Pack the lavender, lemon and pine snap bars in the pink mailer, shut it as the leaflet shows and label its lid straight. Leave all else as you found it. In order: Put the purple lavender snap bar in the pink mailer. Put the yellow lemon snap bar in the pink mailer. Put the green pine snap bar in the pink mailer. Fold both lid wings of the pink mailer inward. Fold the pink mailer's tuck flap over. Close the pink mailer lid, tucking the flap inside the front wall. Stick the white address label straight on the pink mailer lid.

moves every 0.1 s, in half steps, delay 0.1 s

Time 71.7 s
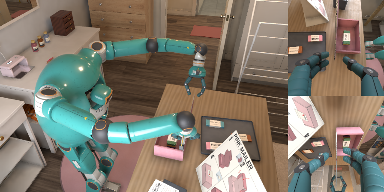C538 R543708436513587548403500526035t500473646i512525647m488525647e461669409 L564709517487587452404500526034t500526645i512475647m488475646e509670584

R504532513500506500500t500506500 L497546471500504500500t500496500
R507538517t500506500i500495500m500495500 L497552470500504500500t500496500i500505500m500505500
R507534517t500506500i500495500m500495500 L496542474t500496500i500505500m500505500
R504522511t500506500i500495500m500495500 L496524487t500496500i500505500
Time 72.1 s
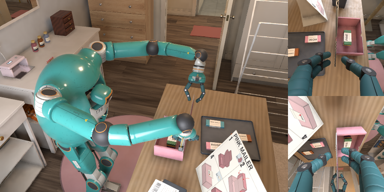C538 R544715439515587548404500529022t500481646i512520647m488520647e461674409 L563718511486587452404500529024t500521645i512480647m488480646e510675580

R500510506t500506500i500495500m500495500 L496510495t500496500i500505500m500505500
Rt500506500i500495500m500495500 Lt500496500i500505500m500505500
Rt500506500i500495500m500495500 Lt500496500i500505500
Rt500506500i500495500m500495500 Lt500496500i500505500m500505500
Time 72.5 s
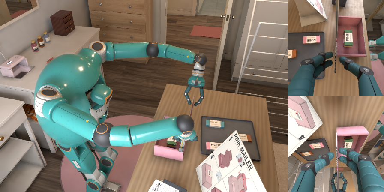C538 R544717440515587548404500529010t500487646i512515647m488515647e461674409 L562720510486587452404500529015t500517645i512486647m488485646e510676580

R500500500502504499500t500506500i500495500m500495500 Lt500496500i500505500m500505500
R492500502503522503500i500495500m500495500 L494500502499480504500t500496500i500505500m500505500
R485500507504542507500t500502499i500499499m500499499 L484498503500458506500t500496500i500505500m500505500e488494556
R480500510506552506500t500505497i500498499m500496498 L478498503501448508500t500496500i500505500m500505500e483490566
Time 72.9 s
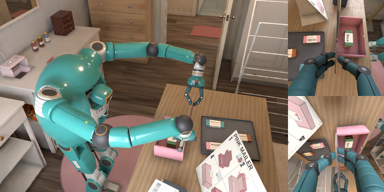C538 R544717440517586547406499535000t500493647i512510647m488511647e459675407 L562720510488587452403499523004t500512645i512491647m488490647e509676582

R479502513506554506500t500509495i500496497m500493496e458498453 L475500502499446511500t500496501m500500499e483490558
R480502515508554506500t500511494i500494497m500491496e462494460 L476500497497446509500t500498499i500502499m500504498
R482502516510554505500t500510495m500490496e466494467 L475500495495446510500t500495497i500504498m500508497
R483504518512554505500i500496499 L475502493494444508500t500492495i500506496m500513495
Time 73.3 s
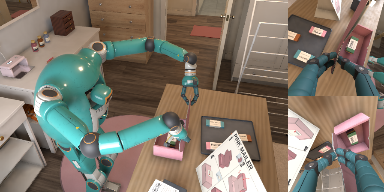C538 R540717442531586541427494569000t500493645i512507645m488512647e451675396 L557720511503586449402493483001t500509646i512494647m488488648e506674595

R483504520513554502500i500497499 L476502491492444507500i500505497
R486506521514554498500 L475502489490446507500i500504498
R486508523513554496500 L477504486487446506500
R486510523515554495500 L476506484485446505500t500494497i500505498
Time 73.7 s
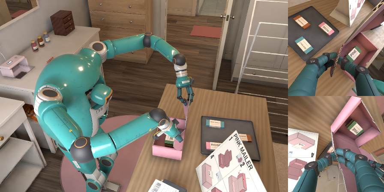C538 R536717446546582533460486591000t500494645i512507645m488511647e444674391 L552721510519584449417486446000t500508644i512495646m488489647e502671603

R486512523517554493500 L476508483482448504500
R486514523517552488500 L476512483481448500500
R486518523516550484500 L476514483479450498500t500493497m500508497
R484520522515542483500 L475518487477458499500
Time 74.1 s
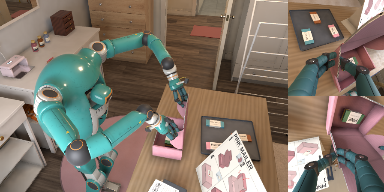C538 R533718451564575519500475597000t500495644i512508645m488511647e441677389 L547721507541577450448475419000t500510645i512494646m488492646e500672607

R483524518516532478500t500507497i500494498m500489496 L474524489476468497500
R479530513514518477500 L472530496477482495500
R474534510511504474500 L474536504479496494500
R473538508506496473500t500507498i500492497m500490496 L475540508481504493500
